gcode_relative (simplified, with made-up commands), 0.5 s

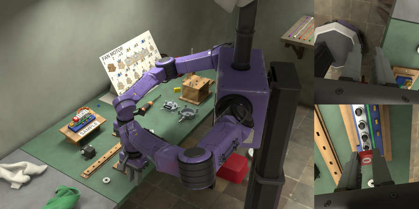R 473 76 913, 0 0 -100, -90 44 0, 22. L 398 281 940, 0 0 -100, 90 -44 0, 22. Base. Camera 159 1236 1916, 13 -82 -55, -99 -15 -1

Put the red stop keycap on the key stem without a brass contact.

T1 G91 G1 X-0.6 Y-0.7 Z-13.4 A0.0 B0.0 C0.0 S0.0
T2 G91 G1 X0.1 Y-0.2 Z0.3
